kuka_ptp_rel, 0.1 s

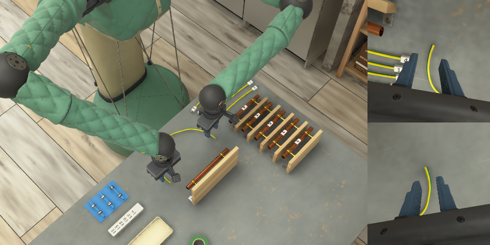R joints -47 132 19 116 104 -48 46, 668 -402 858, 0 1 -100, -2 -100 -1, 26. L joints 80 14 -90 102 -101 90 -85, 657 -162 859, 0 0 -100, 12 -99 0, 36. Torso joints 627. Base. Camera 1267 -848 2433, -38 35 -86, 71 71 -3

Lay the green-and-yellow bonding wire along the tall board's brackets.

R: PTP_REL {A1 -0.54, A2 0.43, A3 -0.15, A4 -0.05, A5 -0.85, A6 0.70, A7 0.82}
R: GRIP(26.0)
L: PTP_REL {A1 -0.27, A2 -0.12, A3 -0.25, A4 -0.30, A5 -0.33, A6 -0.29, A7 -0.12}
L: GRIP(26.0)
